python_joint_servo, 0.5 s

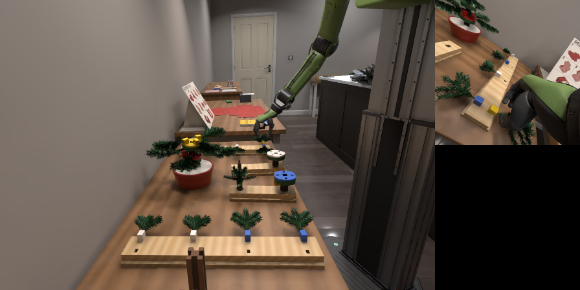R joints -34 36 66 1 55, 187 -480 799, 4 2 -100, 91 -41 3, 26, tips 15 26 124, 24 67 125, 6 67 125, -10 40 66. Torso joints 925. Base. Camera 802 575 1170, -30 -90 -32, -94 34 -5
arm.servo_j([-0.600, 0.631, 1.154, 0.010, 0.952])
arm.gripper.move(0.026)
arm.move_thumb(0.015, 0.026, 0.124)
arm.move_index(0.024, 0.067, 0.125)
arm.move_middle(0.006, 0.067, 0.125)
arm.move_ring(-0.010, 0.040, 0.066)
torso.move(0.925)
base.move(0.000, 0.000, 0.000)

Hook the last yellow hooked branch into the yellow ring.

arm.servo_j([-0.583, 0.610, 1.156, -0.009, 0.930])
arm.gripper.move(0.027)
arm.move_index(0.024, 0.068, 0.125)
arm.move_ring(-0.010, 0.041, 0.065)
